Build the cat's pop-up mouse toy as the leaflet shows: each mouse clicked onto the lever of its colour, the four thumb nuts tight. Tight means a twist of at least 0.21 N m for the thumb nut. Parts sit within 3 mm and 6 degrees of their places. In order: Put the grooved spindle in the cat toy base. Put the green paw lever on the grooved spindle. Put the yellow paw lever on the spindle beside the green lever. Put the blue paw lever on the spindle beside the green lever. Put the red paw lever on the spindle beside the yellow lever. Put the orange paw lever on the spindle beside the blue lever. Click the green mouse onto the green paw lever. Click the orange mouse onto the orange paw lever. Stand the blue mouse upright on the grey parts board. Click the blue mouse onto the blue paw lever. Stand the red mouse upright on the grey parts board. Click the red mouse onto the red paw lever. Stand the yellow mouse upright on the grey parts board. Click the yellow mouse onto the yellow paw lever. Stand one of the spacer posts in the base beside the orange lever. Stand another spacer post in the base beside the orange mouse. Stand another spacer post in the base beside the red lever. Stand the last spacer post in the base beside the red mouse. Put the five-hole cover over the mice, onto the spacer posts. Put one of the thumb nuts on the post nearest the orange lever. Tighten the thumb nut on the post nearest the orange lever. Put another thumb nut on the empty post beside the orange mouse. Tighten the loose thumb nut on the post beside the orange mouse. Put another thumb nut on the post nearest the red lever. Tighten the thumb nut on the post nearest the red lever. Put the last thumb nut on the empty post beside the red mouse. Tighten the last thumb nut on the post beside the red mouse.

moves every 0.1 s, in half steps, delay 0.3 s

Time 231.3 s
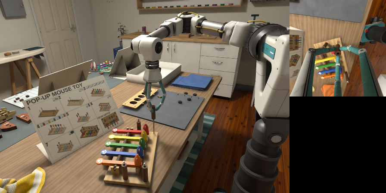C526 R505614446500600496560497420014t500488699i511507698m488507699e555525520

R502510498
R500510498
R500508496
hold
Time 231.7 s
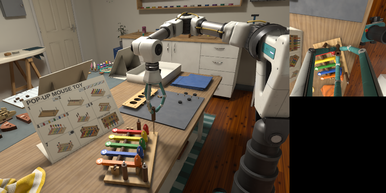C526 R505616446500600496560497420014t500488699i511507698m488507699e555526520

hold
R502498498
hold
hold
